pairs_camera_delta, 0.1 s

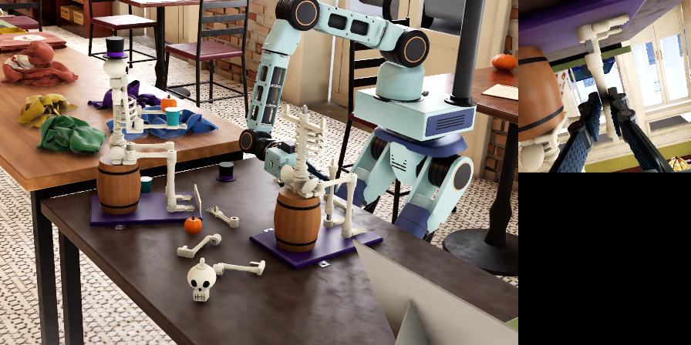R 160 30 1706, 60 40 -69, 79 -18 58, 14. Base. Camera 741, 4 -93 -36

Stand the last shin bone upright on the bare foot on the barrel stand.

position x=+0 y=+3 z=+1 rotation rx=+0.0 ry=+0.2 rz=+0.1 grip=-1 | base forward=+0 left=+0 turn_left=+0.0
